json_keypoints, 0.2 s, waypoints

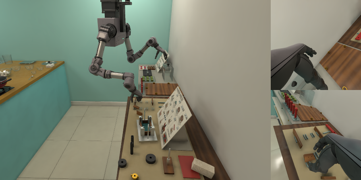R 348 -358 96, -16 3 -99, 65 75 -9, 46, tips 15 16 124, 23 77 126, 5 77 125, -11 40 66, -27 37 59. L 449 280 335, 0 0 -100, -100 0 0, 96, tips 15 12 123, 26 -105 124, 5 -106 125, -16 -106 122, -40 -102 103. Base. Camera 737 -1590 788, -27 87 -41, 95 30 0
{"right": {"points": [367.9, -361.5, 214.0, 326.7, -382.9, 98.6, 369.8, -333.5, 92.8], "thumb": [15.0, 16.2, 124.3], "index": [23.2, 77.0, 125.6], "middle": [5.0, 77.0, 125.4], "ring": [-11.3, 40.1, 65.7], "little": [-27.0, 37.4, 59.2]}, "left": {"points": [449.3, 279.4, 455.1, 391.3, 279.6, 335.2, 507.3, 279.6, 335.1], "thumb": [15.1, 12.0, 123.1], "index": [25.9, -105.4, 124.4], "middle": [5.0, -106.2, 125.3], "ring": [-16.1, -106.4, 121.7], "little": [-39.7, -102.0, 103.2]}, "base": [0.0, 0.0, 0.000]}

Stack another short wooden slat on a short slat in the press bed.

{"right": {"points": [377.4, -354.7, 195.3, 334.0, -383.1, 82.2, 362.9, -324.1, 75.5], "thumb": [15.1, 15.9, 124.5], "index": [23.0, 77.0, 125.6], "middle": [5.0, 77.4, 125.1], "ring": [-11.5, 40.0, 65.3], "little": [-27.3, 37.3, 58.7]}, "left": {"points": [449.6, 279.9, 455.4, 391.5, 279.9, 335.4, 507.5, 279.9, 335.3], "thumb": [15.0, 12.0, 123.1]}}
